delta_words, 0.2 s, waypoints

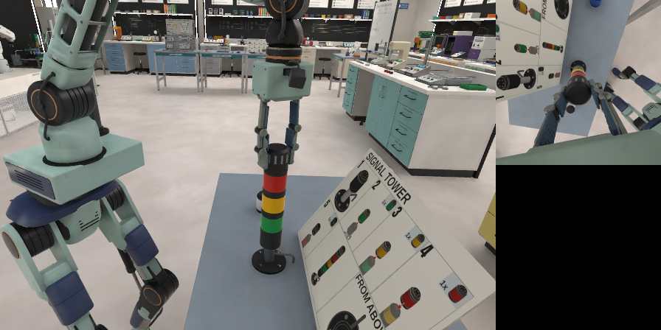R 65 240 559, 0 100 0, -90 0 -44, 48. Base. Camera 524, 1 43 90, 100 -3 0

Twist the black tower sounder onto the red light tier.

R near 1 tipaway 0 open 28 B500500500
